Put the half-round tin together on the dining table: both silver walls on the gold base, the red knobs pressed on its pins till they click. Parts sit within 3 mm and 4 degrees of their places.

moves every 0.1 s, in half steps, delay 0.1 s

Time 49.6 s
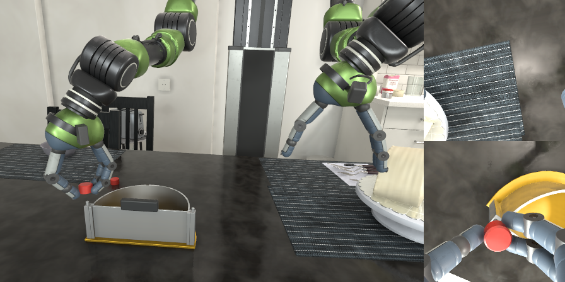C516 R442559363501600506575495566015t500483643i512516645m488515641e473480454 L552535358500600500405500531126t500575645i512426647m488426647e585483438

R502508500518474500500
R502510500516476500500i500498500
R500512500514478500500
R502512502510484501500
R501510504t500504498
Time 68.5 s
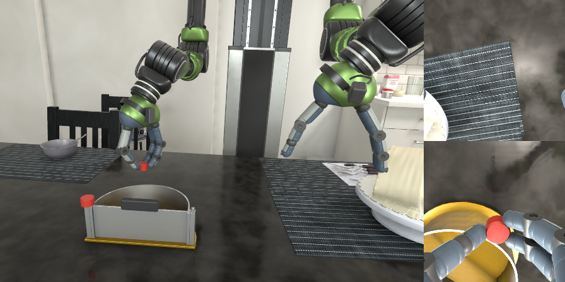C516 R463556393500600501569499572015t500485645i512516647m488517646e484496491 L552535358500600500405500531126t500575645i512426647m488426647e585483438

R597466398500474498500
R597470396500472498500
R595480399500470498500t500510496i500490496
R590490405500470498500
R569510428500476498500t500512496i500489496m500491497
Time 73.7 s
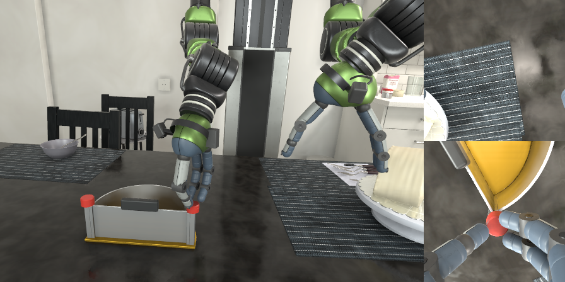C516 R492559361501600500543499590009t500487646i512512647m488514647e491485461 L552535358500600500405500531126t500575645i512426647m488426647e585483438

Rt500505498i500495498m500497499
Rt500501500i500498499m500498500
hold
hold
R500504502t500499500
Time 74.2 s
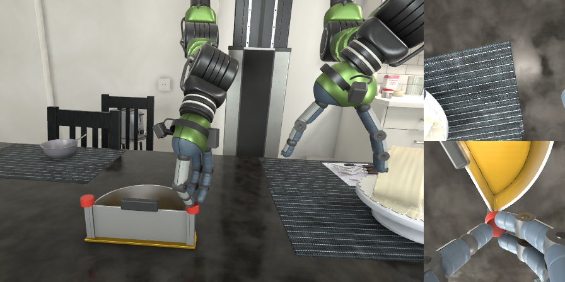C516 R492559361501600500543499590003t500490646i512509646m488511647e491485461 L553535358500600500405500531126t500575645i512426647m488426647e585483438

R500514502
R499524504m500499500
R499534506i500501501
R497542510
R496550513i500502502
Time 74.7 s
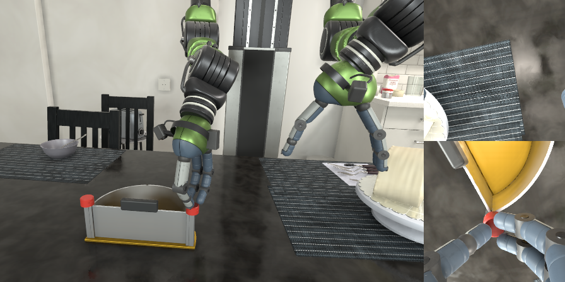C516 R493559360501600499543500590003t500488645i512508645m488509645e491484460 L553535359500600500405500531126t500575645i512426647m488426647e585483438

R496554515t500503499i500502501
Rt500509497i500498500m500497500
Rt500516493i500493498m500492498
Rt500524488i500486495m500486495
Rt500527484i500483492m500483492
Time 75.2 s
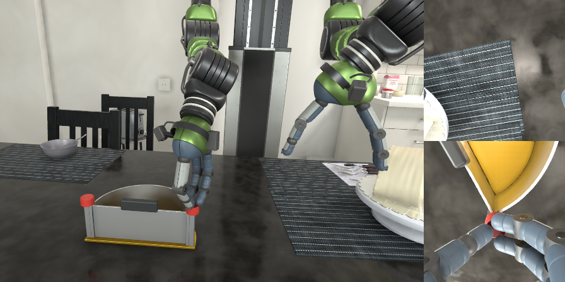C516 R492560360500600498543502590000t500491643i512504642m488504643e491484460 L553535359500600500405500531126t500575645i512426647m488426647e585482438

Rt500522488i500488495m500488495
Rt500517492i500492497m500492497
R501536526t500514494i500493498m500493498
R501524522t500512495i500496499m500496499
R502508518t500510496i500497500m500497500
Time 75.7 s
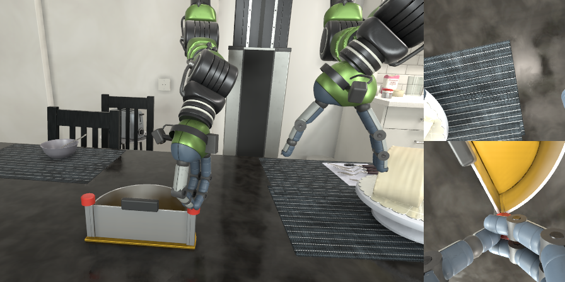C516 R492561359501600498543502590000t500497640i512500641m488500641e491484459 L553535359500600500405500531126t500575645i512426647m488426647e585483438

R504494514t500502500i500504502m500504502
R503484510t500488503i500517504m500516504
R503484510t500479504i500524505m500524505
Rt500480504
Ri500513502m500514502
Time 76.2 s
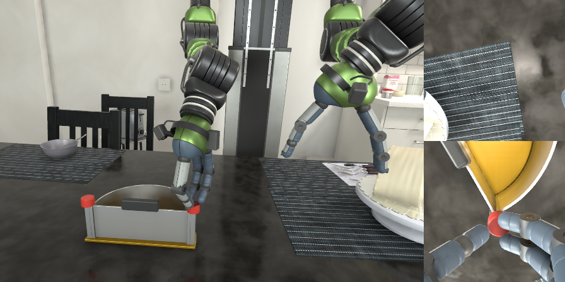C516 R493559360501600500543500590017t500482644i512516645m488516645e491485461 L552535358500600500405500531126t500575645i512426647m488426647e585483438

Rm500506501
Rm500502500
hold
hold
R500500502
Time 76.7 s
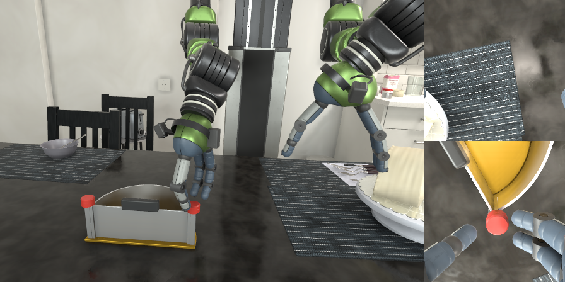C516 R493559361501600500543499590033t500474646i512525646m488525647e491485461 L553535358500600500405500531126t500575645i512426647m488426647e585483438

R501512504500500502500
R501526504t500505500i500496500m500496500
R501524504i500495500m500495500
R500514502t500505500
R500504502498500500500t500505500i500495500m500495500
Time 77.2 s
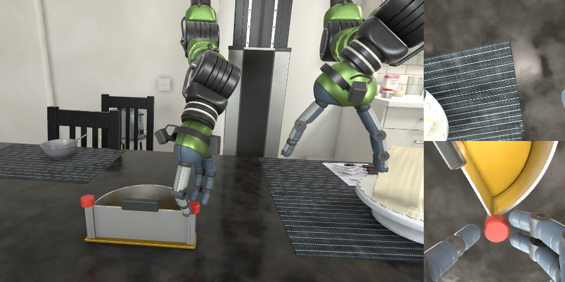C516 R493562361500600501543499590025t500479646i512521646m488521646e491484460 L553535358500600500405500531126t500575645i512426647m488426647e585483438

Rt500505500i500495500m500495500
Rt500505500i500495500m500495500
Rt500505500i500495500m500495500
Rt500503498i500498499m500498499
Rt500509496i500494498m500494498
Rt500514494i500490496m500490496
Rt500515494i500489496m500489496
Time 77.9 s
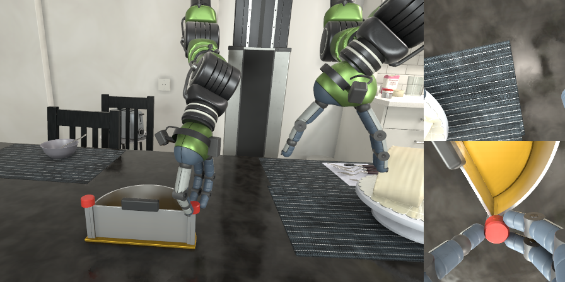C516 R493563361500600500543500590016t500484645i512517647m488516647e491485460 L553535358500600500405500531126t500575645i512426647m488426647e585483438

Ri500488496m500489496
hold
hold
R500494502
R500490500
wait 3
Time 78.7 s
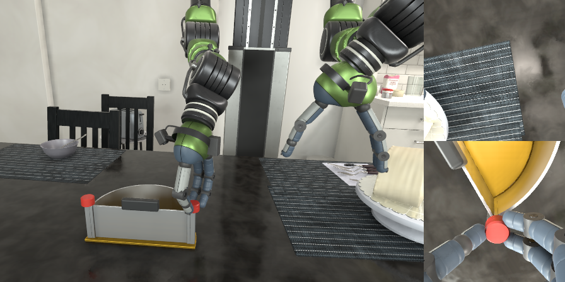C516 R493562361500600500543500590014t500485645i512516646m488516646e491485460 L552535358500600500405500531126t500575645i512426647m488426647e585483438

hold
R500500502t500524488i500480492m500481492
R500504502i500481492
Rt500508497i500493498m500494498
Rt500498500i500501500m500501500
Rt500497500i500503500m500503500
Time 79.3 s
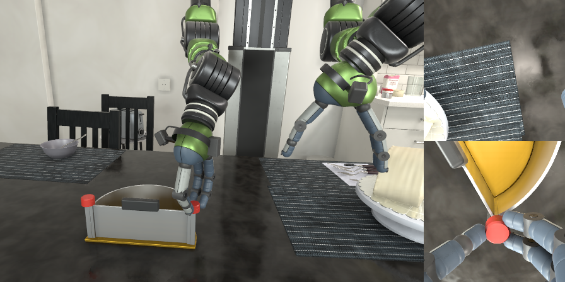C516 R493562361500600500543500590014t500485645i512517647m488516646e491484460 L553535358500600500405500531126t500575645i512426647m488426647e585483438

Rt500497500i500504500m500504500
Rt500496500i500504500m500504500
Rt500492500i500507500m500508500
Ri500505500m500506500
Rm500504500
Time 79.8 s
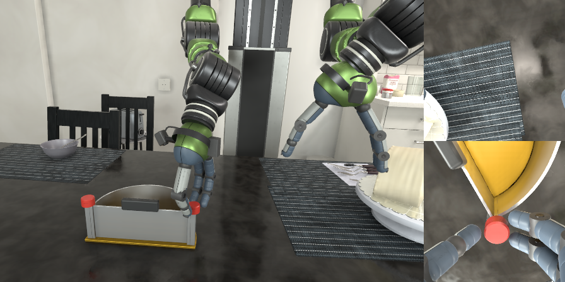C516 R493563361500600500543500590029t500477645i512523647m488523646e491484460 L553535358500600500405500531126t500575645i512426647m488426647e585483438

hold
R500496502
R498478502500502500500
R493458505500504500500t500495500i500505500m500505500
R464440515500512500500t500487500i500513500m500513500
R427434526500522500500t500483500i500517500m500517500
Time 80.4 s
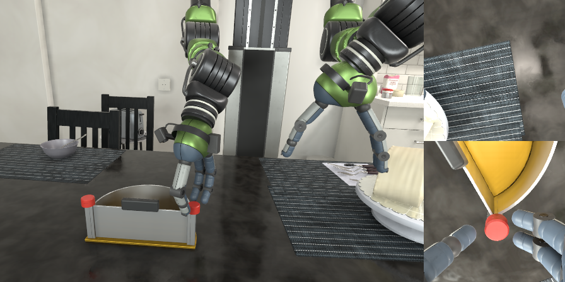C516 R493560361500600500543500590036t500473645i512526647m488526647e491485461 L553535358500600500405500531126t500575645i512426647m488426647e585483438

R392436537500530500500
R373438543500534500500t500493500
R363442548500534500500
R359446549500532500500
R357452549500530500500
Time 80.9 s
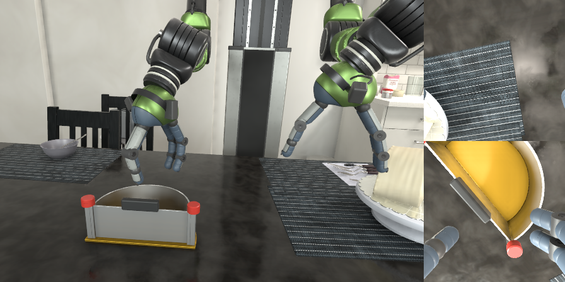C516 R472547367500600500560500580069t500457645i512542647m488542647e485489468 L552535358500600500405500531126t500575645i512426647m488426647e585483438

R357458549500528502500
R365464546500524502500
R377472543500520502500
R400482535502514500500
R425490528502510500500
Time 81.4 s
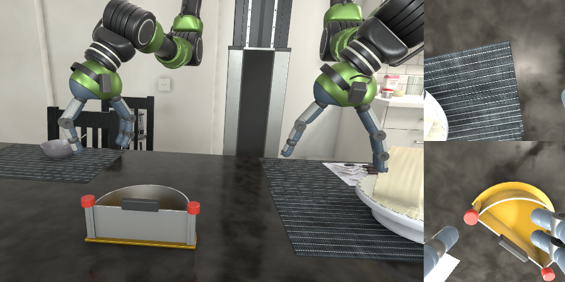C516 R444539376500600499574500567069t500456645i512542647m488542647e477490473 L552535358500600500405500531126t500575645i512426647m488426647e585483438

R456496518
hold
hold
R500498502
hold
